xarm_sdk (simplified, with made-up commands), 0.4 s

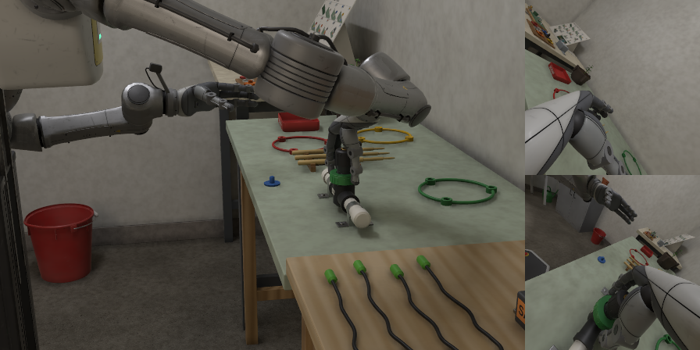R 588 -61 79, 0 0 -100, -12 99 0, 65, tips 12 10 134, 25 91 135, 7 91 135, -11 44 71. L 430 196 191, 78 -62 -7, -62 -78 -3, 104, tips 9 10 133, 25 -112 135, 7 -113 135, -11 -113 131. Camera 150 -1342 500, 20 93 -30, 98 -21 -2
right.set_servo_cartesian([588.2, -61.4, 79.1, -179.8, -0.2, -173.0])
right.set_gripper_position(529)
right.move_thumb(12.0, 10.2, 133.6)
right.move_index(25.4, 90.9, 135.3)
right.move_middle(6.9, 91.0, 135.4)
right.move_ring(-10.5, 43.7, 71.4)
left.set_servo_cartesian([429.7, 196.1, 191.0, -155.3, -85.5, -62.9])
left.set_gripper_position(850)
left.move_thumb(8.8, 9.9, 133.1)
left.move_index(24.9, -112.5, 134.8)
left.move_middle(6.5, -112.5, 135.3)
left.move_ring(-11.4, -113.2, 131.3)

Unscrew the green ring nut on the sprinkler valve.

right.set_servo_cartesian([587.2, -61.9, 79.3, -179.9, 0.1, -172.7])
right.set_gripper_position(435)
right.move_thumb(13.0, 17.9, 133.6)
right.move_index(25.4, 83.7, 135.3)
right.move_middle(6.9, 83.8, 135.4)
right.move_ring(-10.6, 43.6, 71.0)
left.set_servo_cartesian([429.5, 196.0, 191.2, -154.4, -85.6, -63.8])
